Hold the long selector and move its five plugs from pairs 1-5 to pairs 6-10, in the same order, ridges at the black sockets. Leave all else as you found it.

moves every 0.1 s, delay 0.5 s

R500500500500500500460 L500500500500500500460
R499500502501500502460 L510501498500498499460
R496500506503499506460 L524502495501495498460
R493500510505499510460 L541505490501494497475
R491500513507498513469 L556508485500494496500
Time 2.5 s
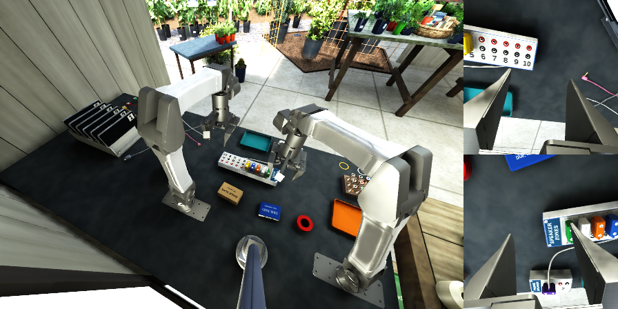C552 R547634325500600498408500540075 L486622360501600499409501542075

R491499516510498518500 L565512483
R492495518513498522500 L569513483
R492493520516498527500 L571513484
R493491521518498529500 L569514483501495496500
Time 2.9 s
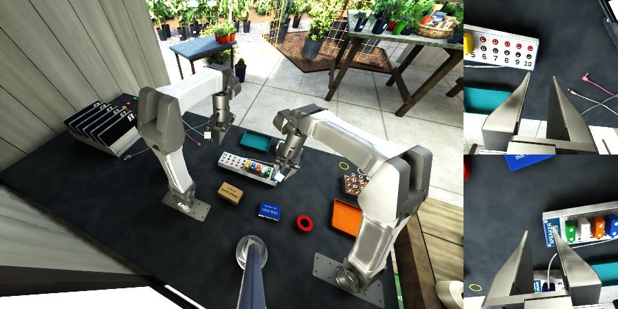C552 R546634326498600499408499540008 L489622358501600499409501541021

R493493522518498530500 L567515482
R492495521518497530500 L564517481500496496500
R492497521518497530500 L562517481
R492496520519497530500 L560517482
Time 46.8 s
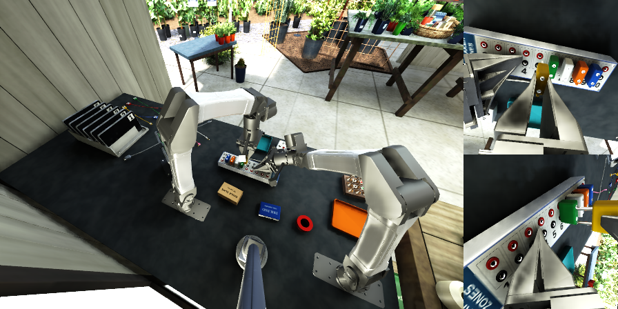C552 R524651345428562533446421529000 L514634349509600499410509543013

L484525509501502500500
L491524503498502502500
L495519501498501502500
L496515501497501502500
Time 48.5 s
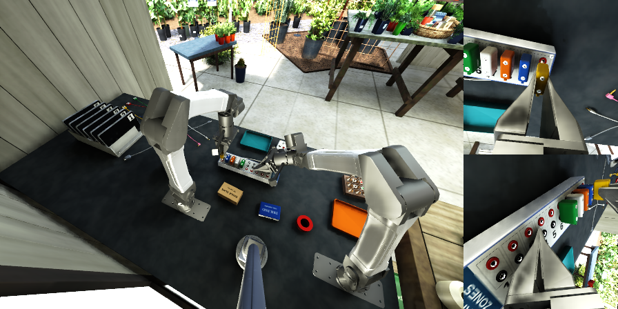C552 R524651345428561533446421529000 L491643360505600500409504540013

hold
L500511503502502500500
L501517505505503499500
L500527504504503500500
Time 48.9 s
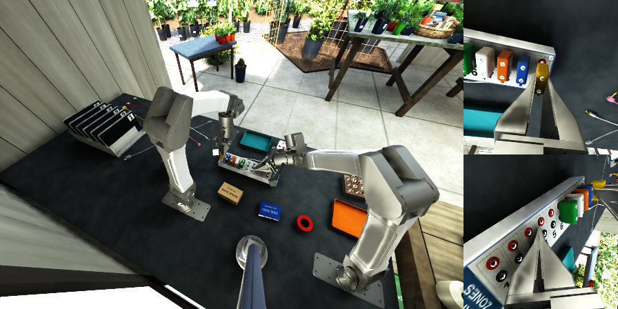C552 R524651345428561533446421529000 L491645361504600498408504540013

L499534503502501501500
L498532503501501502500
L498533503
L498533503
L498528503
L499511501500500501500
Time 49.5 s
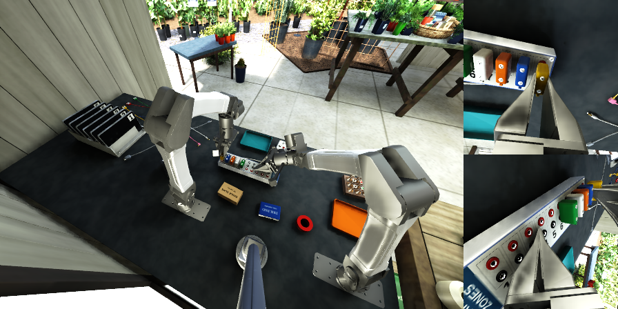C552 R524651345428561533446421529000 L492647360504600499409504541013

L500495499500500499500
L500492498
L500492498
hold
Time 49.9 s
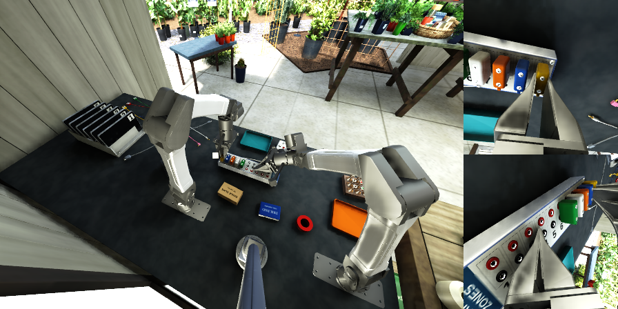C552 R524651345428561533446421529000 L491648360505600499409505541013

hold
R530584457476504475500 L500493499501500499510
R522569468481504481500 L500492499500500499508
R514552478486503486500 L499485495499500500500
R508534486491502492500 L498476491497500501500
R505515486494500496500 L497463491497501501500
R505495485496497499500 L497452493497501500500
R508476483496497500500 L496444495499501499500
R512457482 L494442497499501499540
R518439481497497500500 L493449498499501499540
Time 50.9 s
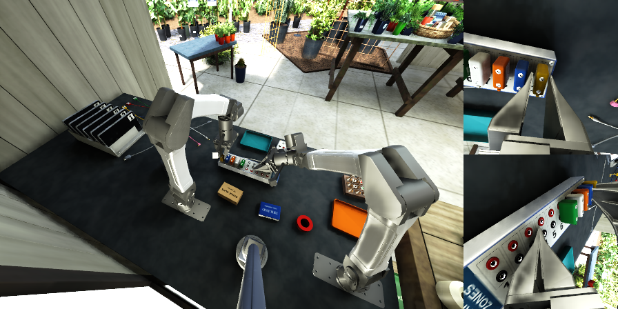C552 R524650346428560534447420528000 L491647359504600497409504541021

R522425484500497501540 L493458500498501499540
R525423489503497502540 L494469502498501499523
R525432491504498502540 L495478503499501499500
R521450491503498502540 L497486502
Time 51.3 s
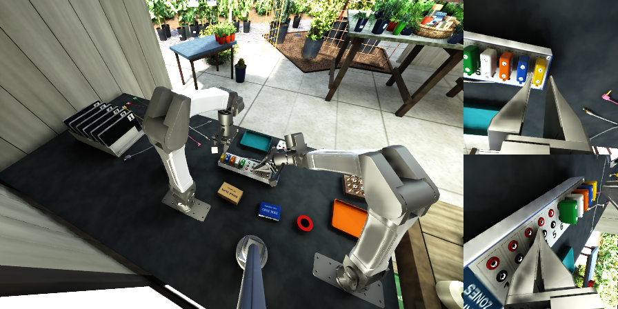C552 R525649345428561533446421529000 L491637359503600497409504541021

R515467492502499502524 L498492501499501499500
R509479494
hold
hold
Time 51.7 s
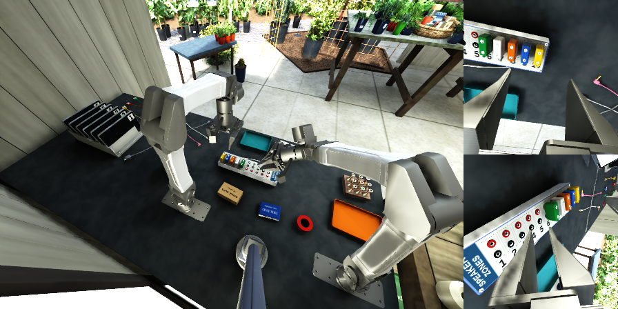C552 R530632343428560533446420528045 L490626361504600498409505541075

hold
hold
hold
hold
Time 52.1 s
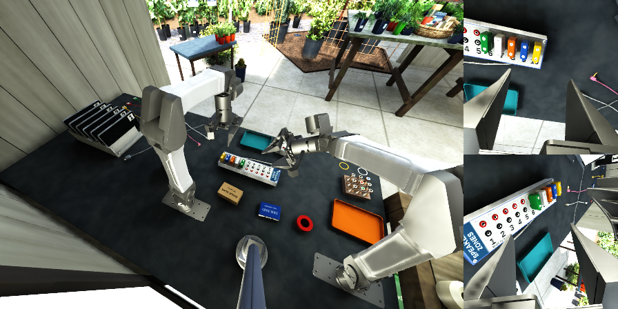C552 R534625341427560534447420527075 L489624361504600498409505541075

hold
hold
hold
hold
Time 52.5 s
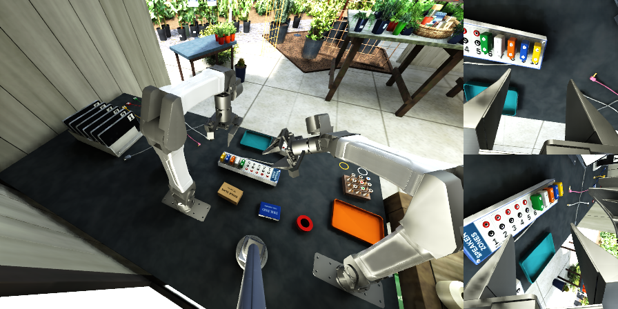C552 R535625341427560533447420528075 L489624361504600498409505541075

hold
hold
hold
hold
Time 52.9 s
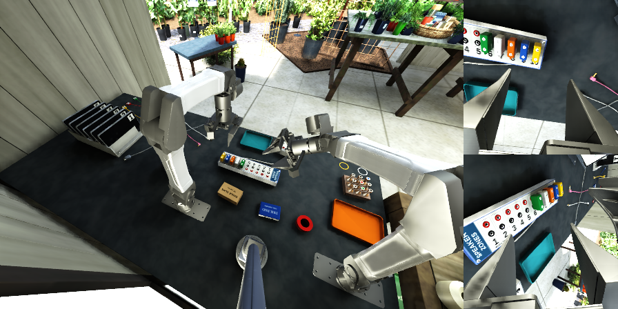C552 R535625341427560533447420528075 L489624361504600498409505541075

hold
hold
hold
hold
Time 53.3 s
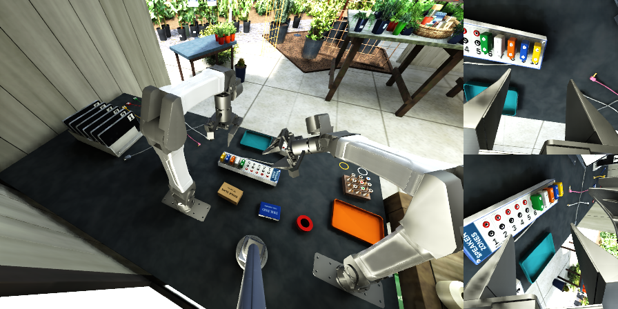C552 R535625341427560533447420528075 L489624361504600498409505541075

done
